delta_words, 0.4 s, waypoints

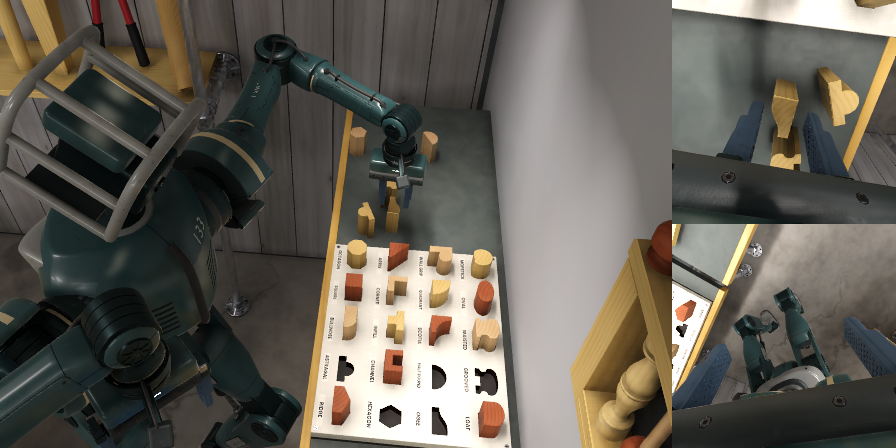R -204 756 361, 0 100 0, -77 0 -63, 110. L 133 1028 1006, 0 100 0, -98 0 21, 40. Base. Camera 1124, 0 74 67, 100 -1 0

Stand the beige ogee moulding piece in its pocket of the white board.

R right 0 L down 45 tipaway 0 B500500500
